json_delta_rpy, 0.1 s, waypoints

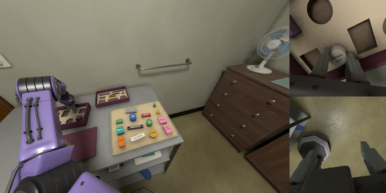R 486 -470 304, 0 0 -100, 0 -100 0, 94. L 365 733 48, 0 0 -100, -1 100 0, 34. Base. Camera 128 34 596, 70 31 -65, 40 -92 0

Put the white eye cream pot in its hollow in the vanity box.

{"right": {"position": {"x": 0.8, "y": 0.2, "z": 0.0}}, "left": {"position": {"x": -0.1, "y": -0.2, "z": -8.0}, "rotation": {"roll": -0.1, "pitch": 0.2, "yaw": 0.1}, "grip": 0.32}}
